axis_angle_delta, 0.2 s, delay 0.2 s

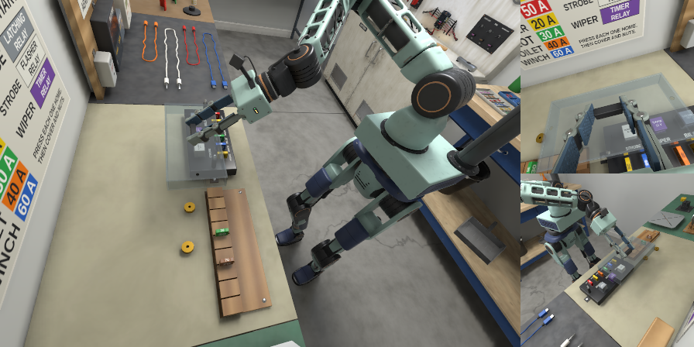R 608 -147 1030, 77 -12 -62, -16 -99 0, 49. Base. Camera 722 289 1445, -40 -50 -77, -90 38 21

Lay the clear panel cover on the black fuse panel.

position: -5.7 -6.9 -0.2; rotation: -0.42 0.51 -0.75 0.3; gripper: 4.0
base: 0.0 0.0 0.0
